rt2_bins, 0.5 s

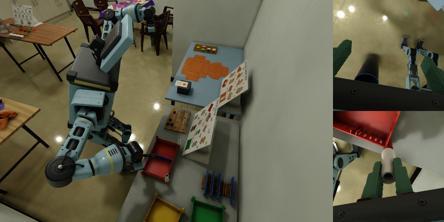R 258 -464 138, 1 0 -100, 15 -99 0, 18. L 412 434 482, 0 0 -100, 0 -100 0, 110. Base. Camera 372 -850 1070, 8 65 -75, 99 -12 0

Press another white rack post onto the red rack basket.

0 128 128 118 128 128 128 255 128 128 128 128 128 128 0 128 128 128
